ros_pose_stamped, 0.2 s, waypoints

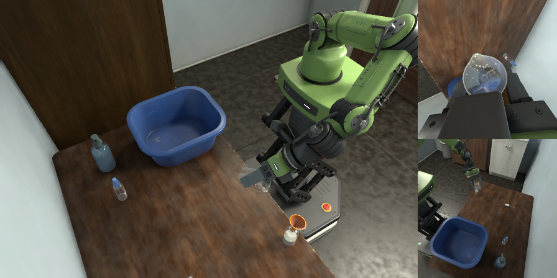R 451 233 217, 54 -38 -75, 84 29 46, 55. Camera 760 596 925, -30 -58 -76, -87 49 -3
pose: {position: {x: 0.4507, y: 0.2329, z: 0.2166}, orientation: {x: 0.597, y: 0.719, z: 0.029, w: 0.355}}
gripper: {position: 0.0554}

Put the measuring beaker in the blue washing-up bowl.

pose: {position: {x: 0.4622, y: 0.1883, z: 0.2218}, orientation: {x: 0.654, y: 0.687, z: 0.061, w: 0.311}}
gripper: {position: 0.0521}
